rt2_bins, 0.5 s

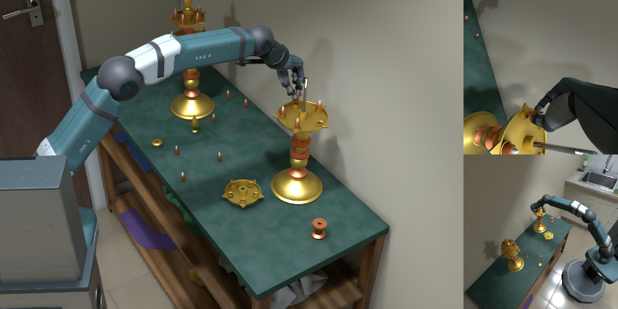R 392 -634 295, -21 -27 -94, 79 -61 0, 1, tips 15 35 124, 17 56 125, 7 45 63. Base. Camera -988 -404 1253, 76 -3 -65, -4 -100 0

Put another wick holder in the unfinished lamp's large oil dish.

0 129 129 123 128 128 128 255 129 128 128 128 128 128 128 128 128 128 128 128
